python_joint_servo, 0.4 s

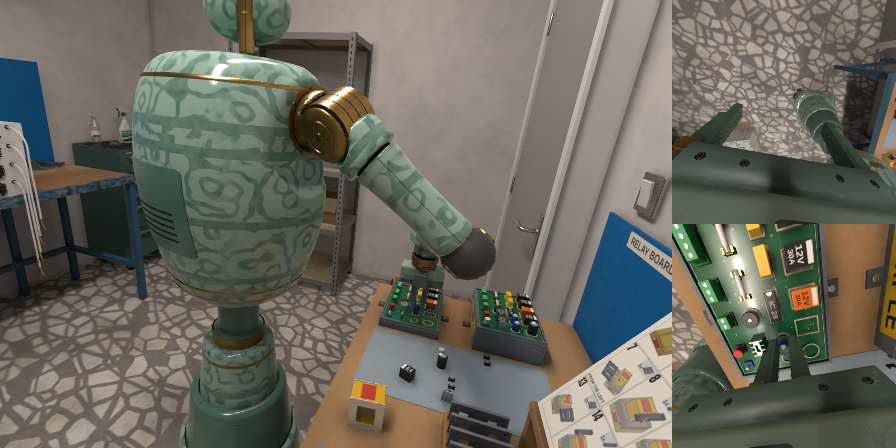R joints 27 49 -52 101 78 -96 50, 370 -294 50, 0 0 -100, 35 -94 0, 14. L joints 106 80 -82 107 155 -142 84, 365 436 439, 0 -1 -100, 0 -100 1, 110. Torso joints 463. Base. Camera -448 -634 554, 74 59 -32, 64 -77 7
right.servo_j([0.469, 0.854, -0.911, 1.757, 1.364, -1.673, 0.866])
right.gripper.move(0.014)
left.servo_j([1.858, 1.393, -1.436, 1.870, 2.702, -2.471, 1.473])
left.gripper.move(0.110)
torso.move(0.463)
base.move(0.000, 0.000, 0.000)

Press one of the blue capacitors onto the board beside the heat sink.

right.servo_j([0.460, 0.841, -0.914, 1.731, 1.339, -1.647, 0.845])
right.gripper.move(0.000)
left.servo_j([1.859, 1.392, -1.436, 1.869, 2.702, -2.471, 1.475])
